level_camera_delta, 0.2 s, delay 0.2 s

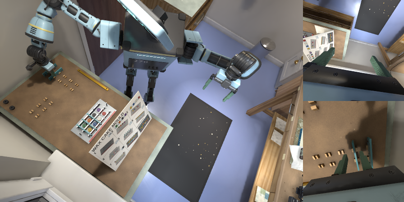R -514 1055 621, 1 100 -1, -85 1 53, 36. L 460 695 375, -17 94 -29, 86 0 -52, 110. Base. Camera 1974, 16 90 40, 98 -18 0

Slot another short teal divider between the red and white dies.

R496504503500502500500 L500500500 B500500500
